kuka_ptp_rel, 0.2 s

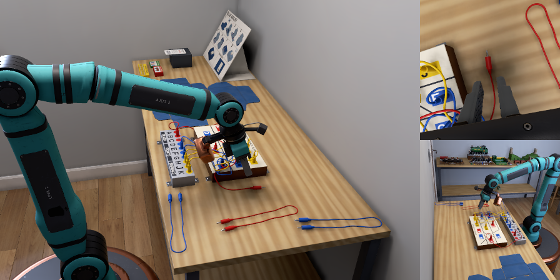R joints 9 -12 121 -4 52 -170, 580 -90 883, 31 -10 -94, -29 -96 0, 22. Camera 20 -981 1604, 37 78 -51, 90 -43 1

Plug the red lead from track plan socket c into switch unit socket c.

PTP_REL {A1 0.09, A2 0.54, A3 0.52, A4 -0.02, A5 -1.05, A6 -0.02}
